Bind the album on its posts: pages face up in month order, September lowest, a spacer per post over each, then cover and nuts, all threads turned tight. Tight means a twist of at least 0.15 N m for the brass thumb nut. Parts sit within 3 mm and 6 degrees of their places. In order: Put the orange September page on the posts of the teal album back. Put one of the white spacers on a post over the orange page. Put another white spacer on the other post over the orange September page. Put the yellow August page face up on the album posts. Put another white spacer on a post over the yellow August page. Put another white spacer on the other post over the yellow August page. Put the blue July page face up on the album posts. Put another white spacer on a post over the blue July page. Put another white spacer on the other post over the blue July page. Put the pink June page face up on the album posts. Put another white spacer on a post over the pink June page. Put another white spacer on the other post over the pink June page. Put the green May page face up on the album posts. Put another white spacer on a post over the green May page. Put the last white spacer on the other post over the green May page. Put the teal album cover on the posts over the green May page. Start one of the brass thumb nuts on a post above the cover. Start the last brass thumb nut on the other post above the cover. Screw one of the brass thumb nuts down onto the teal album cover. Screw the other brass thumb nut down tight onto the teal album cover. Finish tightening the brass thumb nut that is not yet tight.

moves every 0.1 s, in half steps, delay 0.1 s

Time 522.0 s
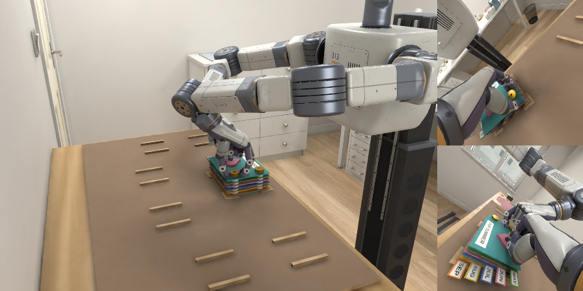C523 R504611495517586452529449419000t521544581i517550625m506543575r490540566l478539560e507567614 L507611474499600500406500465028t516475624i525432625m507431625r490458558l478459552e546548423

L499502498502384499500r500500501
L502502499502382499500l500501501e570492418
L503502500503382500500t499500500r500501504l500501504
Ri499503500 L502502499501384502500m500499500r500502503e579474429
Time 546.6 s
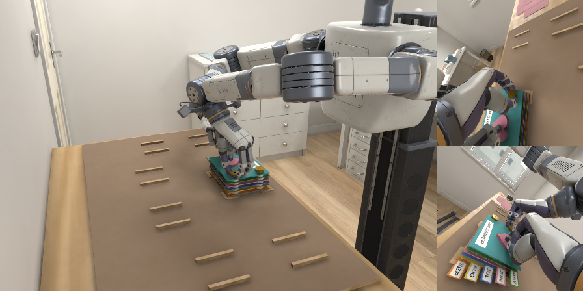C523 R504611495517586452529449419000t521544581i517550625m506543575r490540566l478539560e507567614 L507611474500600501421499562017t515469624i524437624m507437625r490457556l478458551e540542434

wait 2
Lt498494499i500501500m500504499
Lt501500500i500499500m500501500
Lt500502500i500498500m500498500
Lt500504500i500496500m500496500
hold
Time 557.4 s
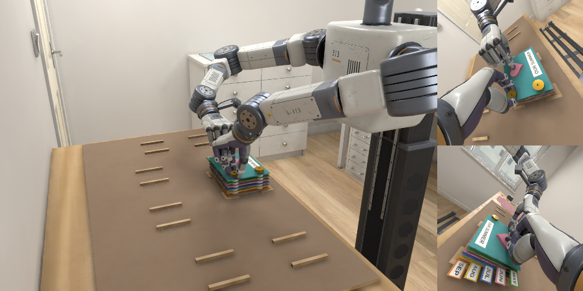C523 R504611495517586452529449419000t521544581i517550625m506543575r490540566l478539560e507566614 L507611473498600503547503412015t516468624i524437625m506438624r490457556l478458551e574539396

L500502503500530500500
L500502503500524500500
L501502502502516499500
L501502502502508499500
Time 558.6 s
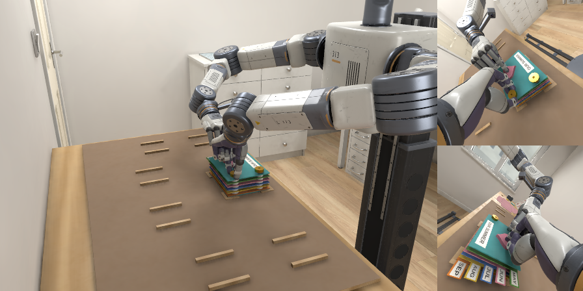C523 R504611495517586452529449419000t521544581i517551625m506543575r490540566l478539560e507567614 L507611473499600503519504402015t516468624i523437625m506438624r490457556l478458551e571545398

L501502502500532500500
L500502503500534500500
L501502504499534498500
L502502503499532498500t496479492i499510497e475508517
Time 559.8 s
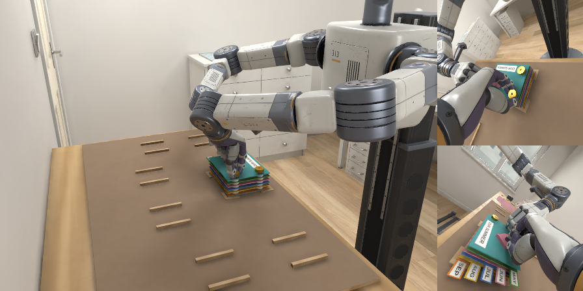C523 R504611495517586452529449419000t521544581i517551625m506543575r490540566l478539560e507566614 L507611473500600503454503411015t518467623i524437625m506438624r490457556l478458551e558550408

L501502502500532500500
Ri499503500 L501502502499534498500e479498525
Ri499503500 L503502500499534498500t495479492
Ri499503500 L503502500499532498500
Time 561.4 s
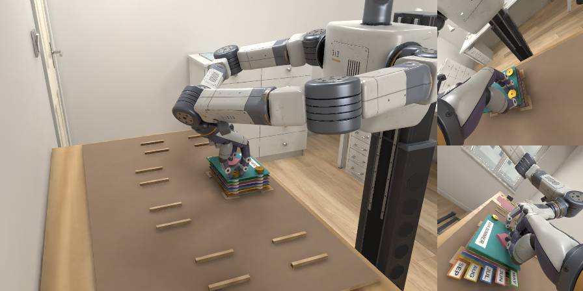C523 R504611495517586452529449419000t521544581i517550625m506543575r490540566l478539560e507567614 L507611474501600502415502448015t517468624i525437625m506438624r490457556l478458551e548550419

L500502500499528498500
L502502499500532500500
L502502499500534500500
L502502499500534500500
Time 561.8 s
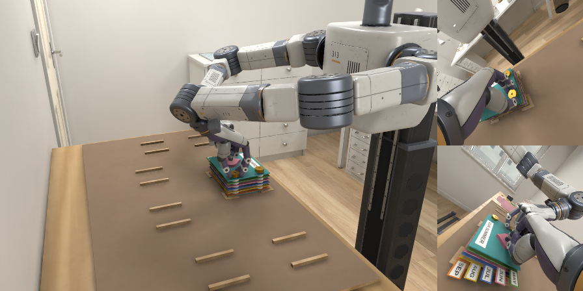C523 R504611495517586452529449419000t521544581i517551625m506543575r490540566l478539560e507567614 L507611474502600502405502468015t517468624i525437625m506438624r490457556l478458551e546550423

L500502500499532498500e487494523
L500502500500532500500
L502502499500534500500
L502502499500532500500
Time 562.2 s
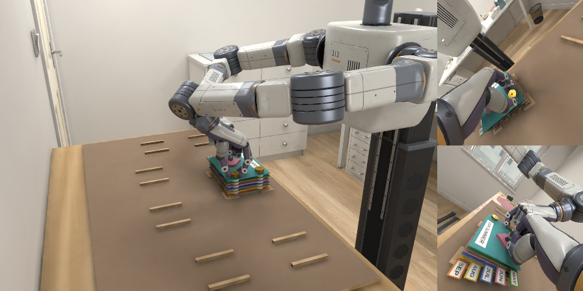C523 R504611495517586452529449419000t521544581i517551625m506543575r490540566l478539560e507567614 L507611474502600502401502490015t517468624i525437625m506438624r490457556l478458551e543550427

L500502500499532498500
L502502499497532500500e491494517
L502502499498534501500
L502502499500534500500
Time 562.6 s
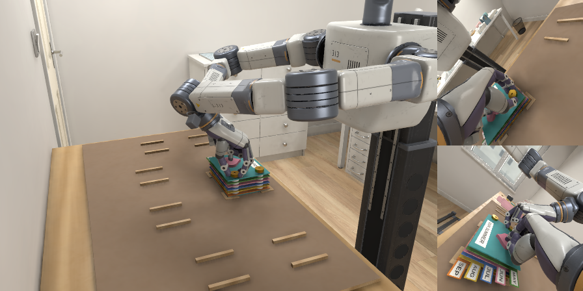C523 R504611495517586452529449419000t521544581i517551625m506543575r490540566l478539560e507566614 L507611474502600500401502510015t517468624i525437625m506438624r490457556l478458551e542549431

L500502500500532500500t493479492i498508497
Ri500502500 L500502500500532500500e496490511
L500502500500534500500
L501502502500534500500
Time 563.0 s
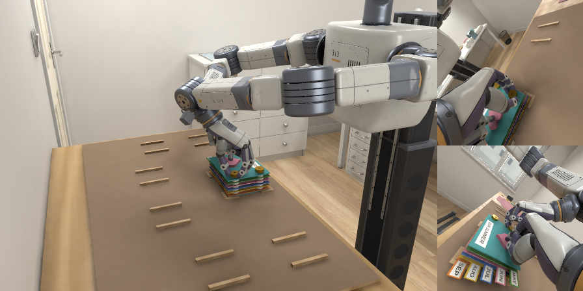C523 R504611495517586452529449419000t521544581i517550625m506543575r490540566l478539560e507566614 L507612474502600500406502535015t518468624i524438625m506438624r490457556l478458551e541547433

L501502502500532500500
Ri499502500 L501502502500532500500e497478510
L501502502500530500500e497466512
L501502502500524500500
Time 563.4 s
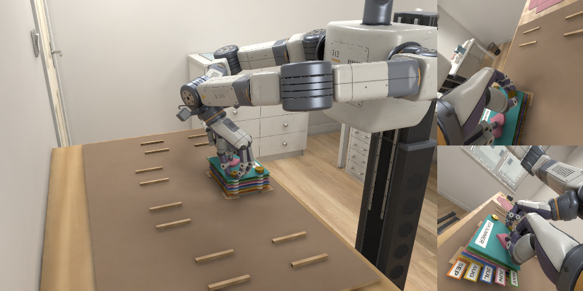C523 R504611495517586452529449419000t521544581i517550625m506543575r490540566l478539560e507567614 L507612474502600500417502555015t518468624i524438625m506438624r490457556l478458551e540543435

L501502502500516500500t491479492
L501502502500510500500
hold
hold
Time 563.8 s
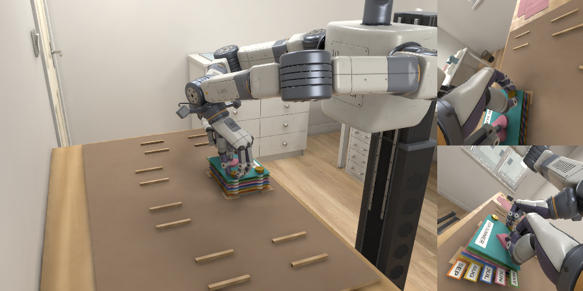C523 R504611495517586452529449419000t521544581i517550625m506543575r490540566l478539560e507567614 L507612474501600500421501561015t518468624i524437625m506438624r490457556l478458551e540542436

Lt495485495i499506499m500508497
Lt497495498i500502499m500503499
Ri499503500 Lt500501500i500499500m500499500
Lt499503500i500497500m500497500
Lt499504500i500496500m500496500
hold
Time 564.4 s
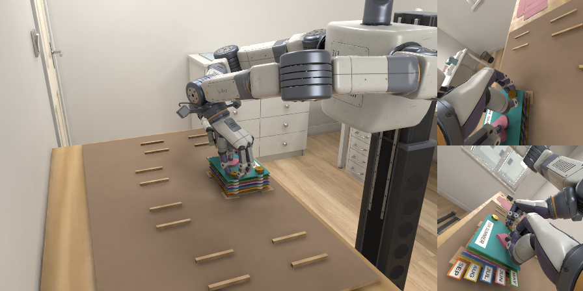C523 R504611495517586452529449419000t521544581i517550625m506543575r490540566l478539560e507567614 L507612474501600500421501562021t520470623i524434625m506434625r490457556l478458551e540542436

Lt498503500i500499500
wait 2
Lt498502501
hold
Lt498503501
L498502501500496500500
L498502501500474500500
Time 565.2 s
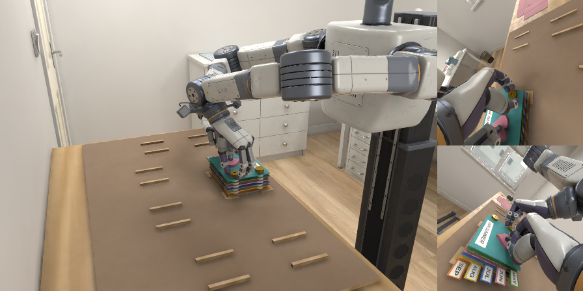C523 R504611495517586452529449419000t521544581i517550625m506543575r490540566l478539560e507567614 L507611474501600499419501559024t518472624i524433625m506433625r490457556l478458551e540542435

L499502498501446502500t498503500e503506490
L499502496501418502500
L499502496501398502500
L500502497503388500500t501500500e526514446
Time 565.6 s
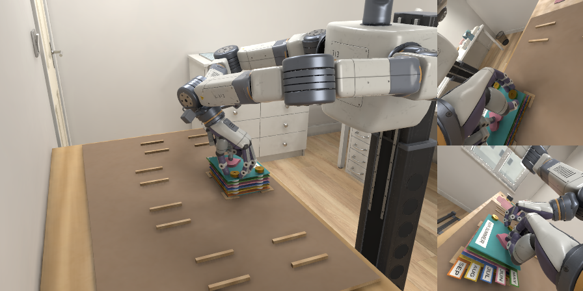C523 R504611495517586452529449419000t521544581i517551625m506543575r490540566l478539560e507567614 L507612474500600500401500511026t516475624i524433625m506433625r490457556l478458551e542545430

L500502497503386500500t502499500
L499502498500384500500
L499502498502384499500t502499500e556502422
L499502498502384499500t502499500
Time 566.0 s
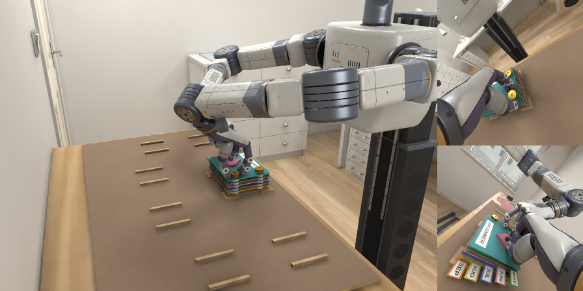C523 R504611495517586452529449419000t521544581i517550625m506543575r490540566l478539560e507567614 L507612474500600500425500434025t517474624i524434625m506433625r490457556l478458551e551546416

L500502497503384500500t502499500e570492421
L500502497504388499500t502499500
L500502497506396501500i500498500m500499500e572474440
L500502500506420501500t498501500i500498500r500500503l500501503
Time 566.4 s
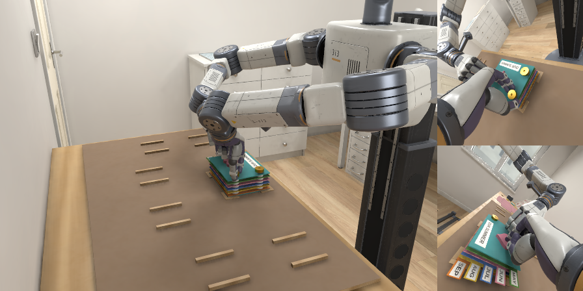C523 R504611495517586452529449419000t521544581i517550625m506543575r490540566l478539560e507567614 L508612473500600502503502400025t519473624i524434624m506433625r490457556l478458551e565543401

L498502501504446502500m500499500
L498502501503472500500i500498501r500501502l501501502
Li500498501r500501501
L500500500500498500500r500501501
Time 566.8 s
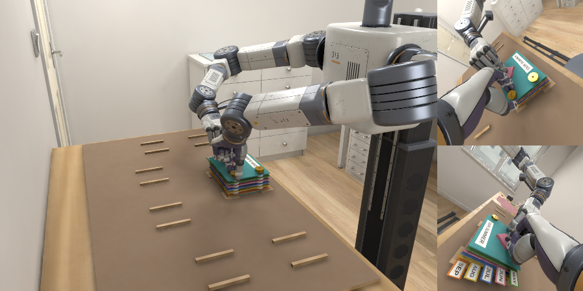C523 R504611495517586452529449419000t521544581i517550625m506543575r490540566l478539560e507567614 L508612473499600504521504402027t517474624i524432625m506432625r490458559l478460553e570541398

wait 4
L497502500
L497504500i500499500
hold
L499504498
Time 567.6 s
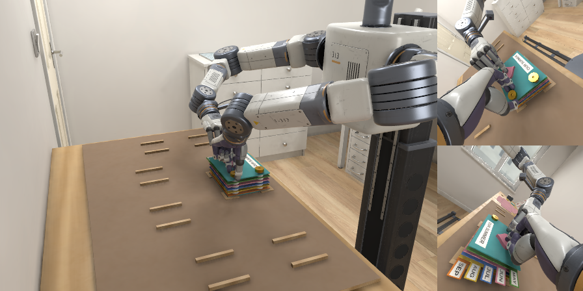C523 R504611495517586452529449419000t521544581i517550625m506543575r490540566l478539560e507567614 L507612474499600504521504402027t517474624i524432625m506432625r490459559l479460553e570541398

Ri500502500
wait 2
L499502498
Lt498491501i500510501m500510501r500501507l500501506
L498502497t499495500i499503500m500502500r500501506
Ri499502500 Lt500485496i499509498m500507498r500500502l500500502
Lt502476490i498511495m499509494r500500497l501499498
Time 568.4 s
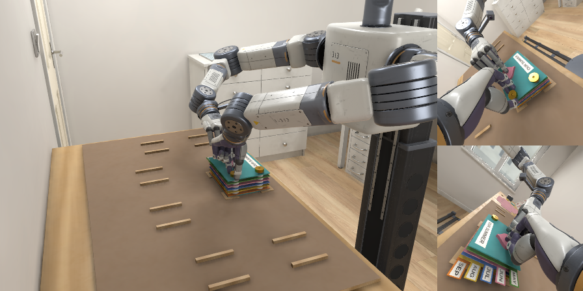C523 R504611495517586452529449419000t521544581i517550625m506543575r490540566l478539560e507567614 L507612473499600504521504402019t516470624i523436625m506436625r490460565l478461558e570541398

L500502500500504500500t502475489i498512495m499512494
L498502501500512500500t501474490i498514496m499514495r500500497l501499498
L498502501500520500500t500478492i499511497m500512496r500500497l500500498
L498500501500526500500t499482494i499509498m500509497l500500498e485506510
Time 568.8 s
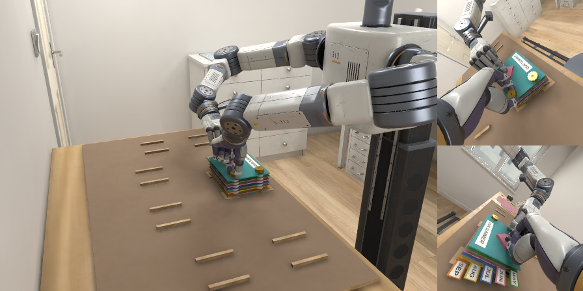C523 R504611495517586452529449419000t521544581i517550625m506543575r490540566l478539560e507567614 L507612473499600504514504401016t518468624i523437625m505438624r490460561l479459555e569543399

L498502501498530501500t499478492i499510497m500510496r500499497l500500498
Ri499503500 L498502501498534501500t499475490i498512496m500511495l500499498
L500502500500534500500t499474489i498513495r500499498l500499498
L502502499500534500500t499472489i498515495m500511495r500499498l500499498
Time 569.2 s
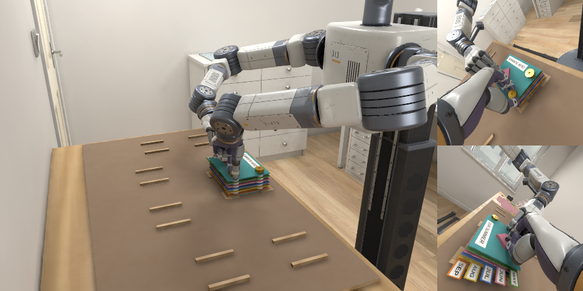C523 R504611495517586452529449419000t521544581i517550625m506543575r490540566l478539560e507567614 L507612473499600504494504400015t517468624i523436625m505440624r490459558l478459553e565545402

L503502500500532500500t499473489i499516495
L503502500499534498500t498474490r499499499e476502522
L503502500499534498500
L503502500499534498500
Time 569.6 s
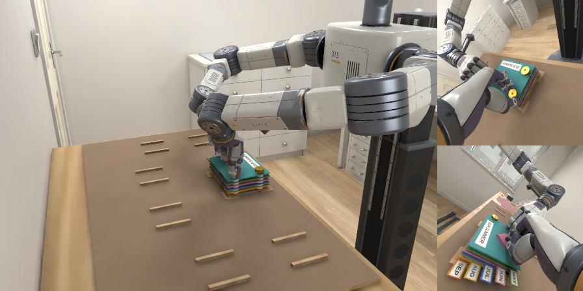C523 R504611495517586452529449419000t521544581i517551625m506543575r490540566l478539560e507567614 L507612473500600504468504405013t518467623i525436625m505440624r490458556l478458551e560546406

L503502500500532500500
L503502500500532500500
L503502500500528500500t494475490r500499499
L504504499500522500500
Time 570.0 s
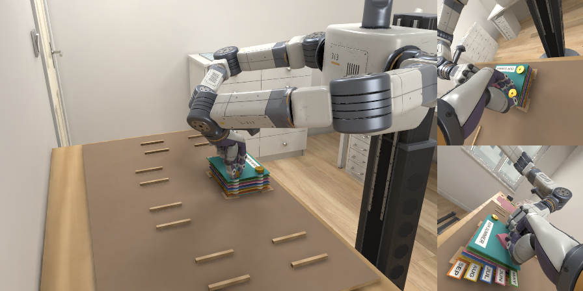C523 R504611495517586452529449419000t521544581i517551625m506543575r490540566l478539560e507567614 L507612473501600504451504413013t521466623i525436626m505441624r490458556l478458551e556548410

L504504499500514500500
Lt492475489
hold
Lt491475489
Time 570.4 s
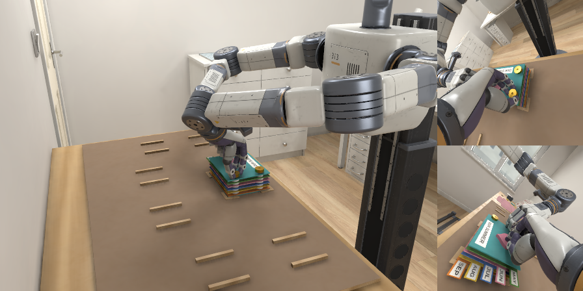C523 R504611495517586452529449419000t521544581i517551625m506543575r490540566l478539560e507567614 L507612473501600504444504417012t521466623i525436626m505441624r490457556l478458551e555548411

Ri500502500
L504502499500506500500
L504502499500512500500t490474488i497517494
L504504499500520500500
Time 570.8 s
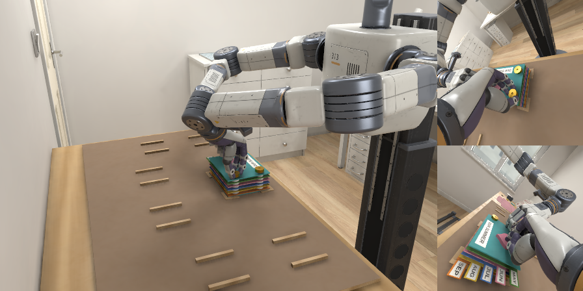C523 R504611495517586452529449419000t521544581i517551625m506543575r490540566l478539560e507567614 L507612473501600504442504419013t520466623i525436626m505441624r490457556l478458551e555548411

L504504499498526501500
L503504500498530501500
L503504500499532498500
L503504498499532498500e483496524
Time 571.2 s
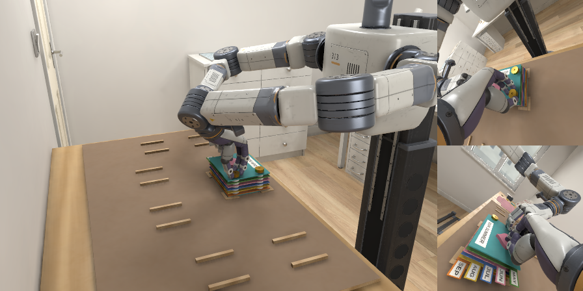C523 R504611495517586452529449419000t521544581i517551625m506543575r490540566l478539560e507567614 L507612473501600503429503430013t518466623i525436625m505441624r490457556l478458551e551549415

L503504498500532500500t491474488
L503502498500532500500
Ri499501500 L503504498500530500500
L503504498500526500500
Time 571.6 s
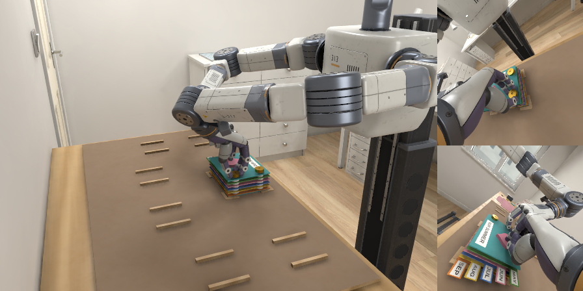C523 R504611495517586452529449419000t521544581i517551625m506543575r490540566l478539560e507568614 L507612474502600503414503448013t516466623i525436625m505440624r490457556l478458551e548549420

L503502498500520500500
L502502499500512500500
hold
hold
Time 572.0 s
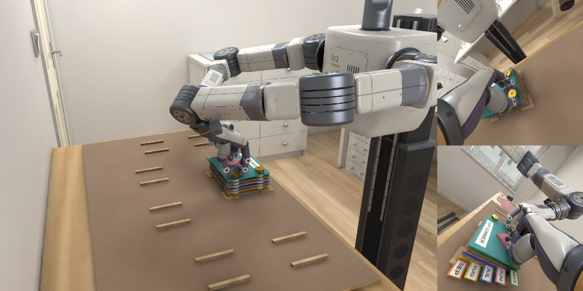C523 R504611495517586452529449419000t521544581i517551625m506543575r490540566l478539560e507568614 L507612474502600503410503456013t516467623i525437625m505440624r490457556l478458551e547549421

L503504498497510500500
L503504498497518500500
L502502499500524500500
L502502499500528500500
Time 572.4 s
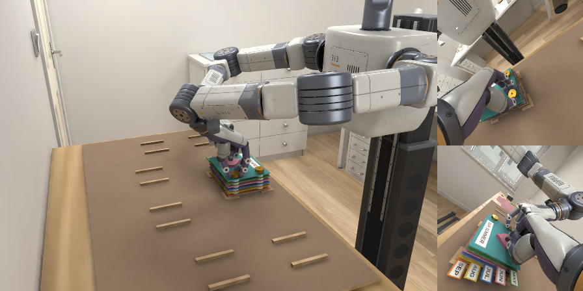C523 R504611495517586452529449419000t521544581i517551625m506543575r490540566l478539560e507568614 L507612474502600502406503465013t516467623i525437625m505440624r490457556l478458551e546549423

L503502498500532500500
L500502497500534500500
L500502497500534500500e491490520
L502502496498534501500
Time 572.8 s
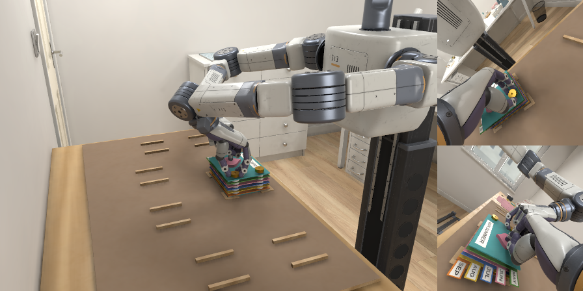C523 R504611495517586452529449419000t521544581i517551625m506543575r490540566l478539560e507568614 L507612474502600502401503487013t516467623i525436625m505441624r490457556l478458551e543549428

L502502496498534501500
Ri500500499 L499502493498534501500t505477491i496519493m501509496
L497502493498532501500t514485495i497515495m500508497
L495502494498530501500t514488497
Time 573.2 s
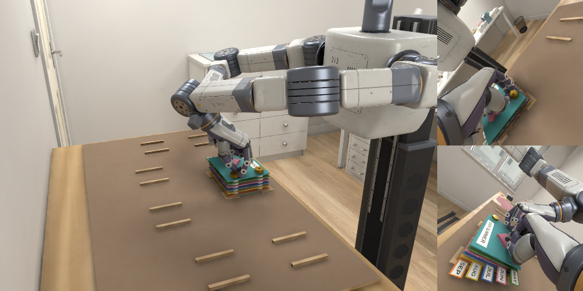C523 R504611495517586452529449419000t521544581i517551625m506543575r490540566l478539560e507569614 L508612474503600502400503508000t504452617i524440625m506444623r490457556l478458551e542548431

L492504493498530501500t513490497i498513496
L492504493498528501500t511492498i498512496m500508497e494488512
L491504492498522501500t509498501i498511497m500505498e496492508
L491506492498516501500t508502502i498509497m500503499e496494508
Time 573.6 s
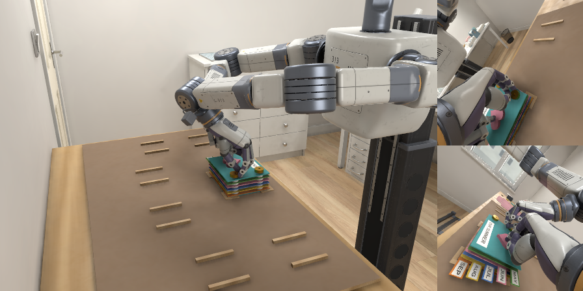C523 R504611495517586452529449419000t521544581i517550625m506543575r490540566l478539560e507568614 L508611474503600501404503529000t508449617i525439626m506445624r490457556l478458551e541546433

Lt508505504i498508498m500502500e500498503
Ri499502500 Lt508508504i499507498m500501500
Lt508510505i499506499m500499501r500500501
Lt508511505i499505499r500501502l501501501
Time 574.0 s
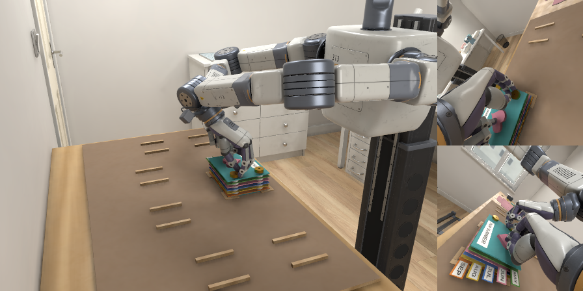C523 R505611495517586452529449419000t521544581i517550625m506543575r490540566l478539560e507568614 L508611474503600501406503534000t508450618i524439626m506444624r490457556l478458551e541546433

Lt507511505m500498501
Lt506514505i499502498m500496500r500502502l501501503
Lt505520505i500496499m500492500r500503504
Ri499503500 Lt505524506i500493499m500490500r500501506l501502506
Lt507525506i500493500m500491500
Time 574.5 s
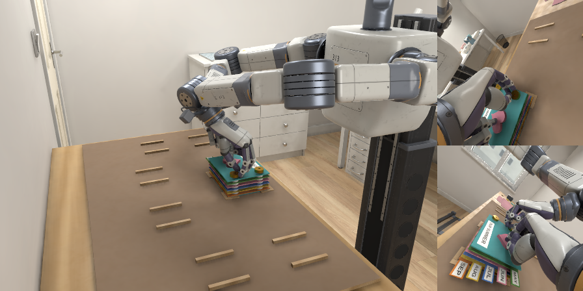C523 R505611495517586452529449419000t521544581i517550625m506543575r490540566l478539560e507568614 L508611474503600501406503534007t507456619i524434625m506434625r490460562l479461557e541546433

Ri499503500 Lt507527506r500500503l500501504
Ri499503500 Lt510528506m500498500r500500502
Ri499503500 Lt512529506r500500502
L496506498498500501500t507509502l500500501
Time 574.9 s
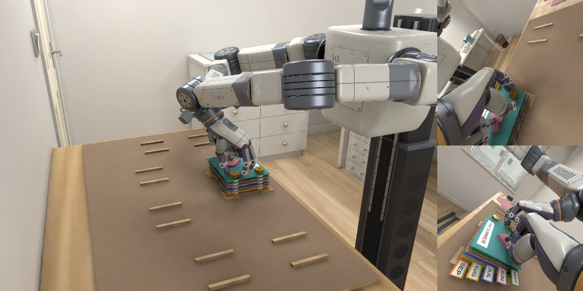C523 R504611495517586452529449419000t521544581i517550625m506543575r490540566l478539560e507568614 L507611474503600501406502534034t515480624i524431625m506431625r490460565l479461559e541546433

hold
Lt503502501
Ri499503500 Lt502500500
Ri499503500 Lt502499500
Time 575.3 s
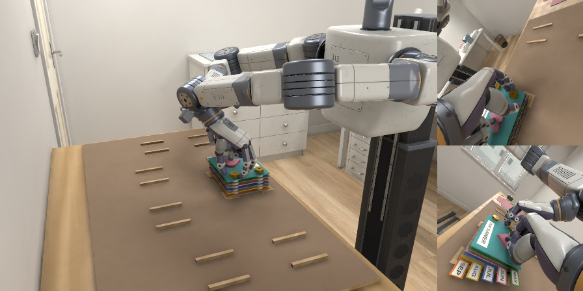C523 R504611495517586452529449419000t521544581i517550625m506543575r490540566l478539560e507568614 L507611474502600500406501534035t517481625i524431625m506431625r490460566l478461560e541546433

Ri499503500 L498502497t502502500i500497500m500497500
Ri499503500 L499482498499494498500t501502500
Ri499503500 L500460497500488500500
Ri499504500 L503450500500476500500t498498499
L506458501500464500500t498497499
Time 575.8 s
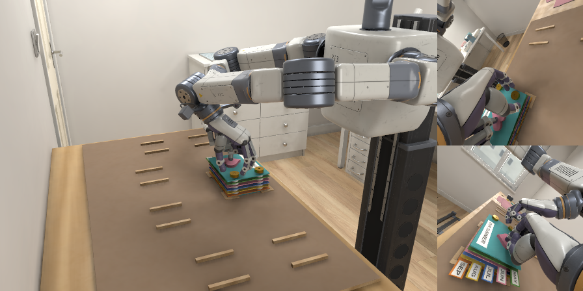C523 R504611495517586452529449419000t521544581i517550625m506543575r490540566l478539560e507568614 L508605474502600500403502525039t517482625i524428626m506428625r490460566l478461560e542543432

L507476502500450500500t498497499e513488477
L508492504500440500500e518496468
L510500503500436500500t499499500e518500465
L510502503500436500500
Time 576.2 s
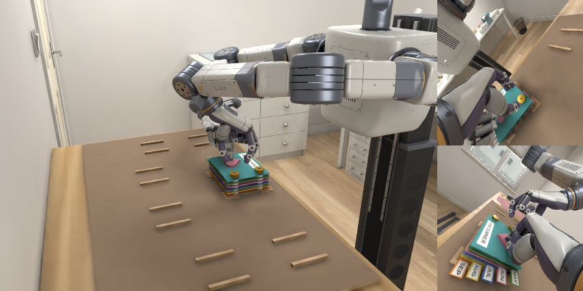C523 R504611495517586452529449419000t521544581i517550625m506543575r490540566l478539560e507568614 L509601474501600501400501491036t516479624i524428626m506428625r490460566l478461560e545542426

L510504503498434501500
L510504503500434500500
L510504503500434500500e537500450
L511504504500434500500e541490452
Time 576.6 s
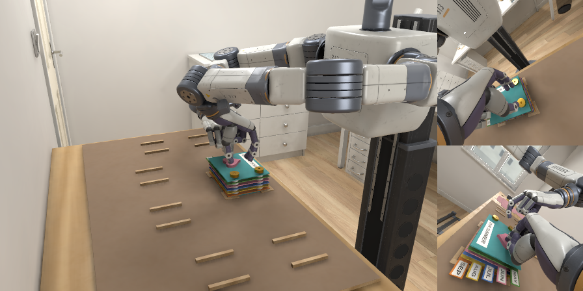C523 R504611495517586452529449419000t521544581i517550625m506543575r490540566l478539560e507568614 L511602475501600500416501446036t515479624i524428626m506428625r490460566l478461560e552543416

L511504504500436500500e544488452
L510502503501436502500
L510502503501436502500
L510504503501434502500
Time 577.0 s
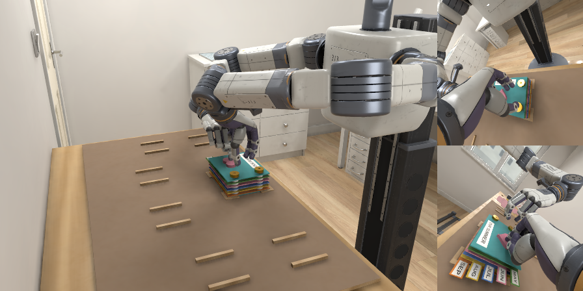C523 R504611495517586452529449419000t521544581i517550625m506543575r490540566l478539560e507568614 L513603476500600500450500413036t515479624i524428626m506428625r490460566l478461560e561541406

L510504503501434502500e550480463
L510504503500434500500
L511502504500436500500
L511502504501434502500
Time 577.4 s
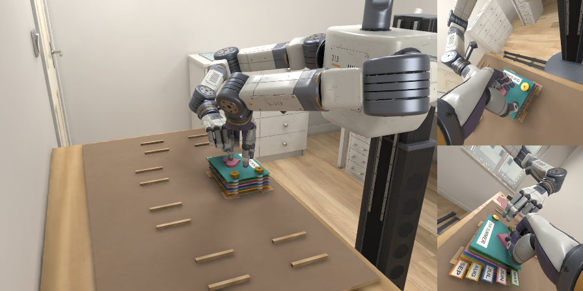C523 R504611495517586452529449419000t521544581i517550625m506543575r490540566l478539560e507568614 L516603477500600500502500400036t515479624i524428626m506428625r490460566l478461560e571537399

L510502503501434502500e542456485
L510504503503434500500e531436501
L509504505503438500500e519416521
L508502507501440502500e507388548
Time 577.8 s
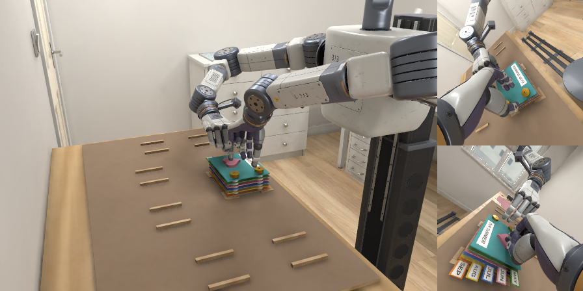C523 R504611495517586452529449419000t521544581i517550625m506543575r490540566l478539560e507568614 L518604477499600501547501412036t515479624i524428626m506428625r490460566l478461560e578524399

L505500506500452500500e495380571
L502500503500466500500e492396576
L503502500502474499500
L506504501502478499500e500484513
